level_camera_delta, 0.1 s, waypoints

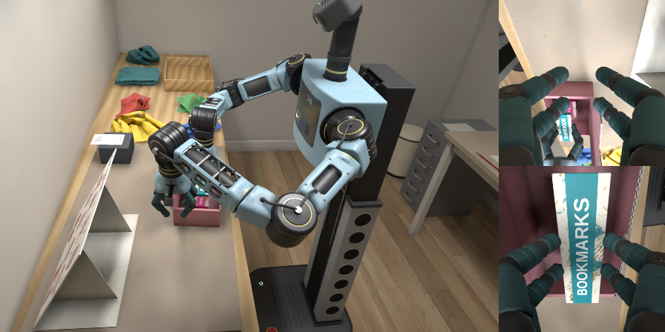R -91 744 993, 0 100 0, 100 0 3, 39, tips 19 -27 131, 19 28 131, -19 28 131, -19 -27 131. L -135 642 728, 1 99 17, -100 1 -3, 26, tips 18 21 132, 19 -21 131, -19 -21 131, -19 21 131. Base. Camera 1669, 5 57 82, 100 -8 0

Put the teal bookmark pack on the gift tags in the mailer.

R499509499500501500485t500510498i500483495m500483495r500517495 L500500500500500500501t500499499i500500500m500500500r500500500 B500500500
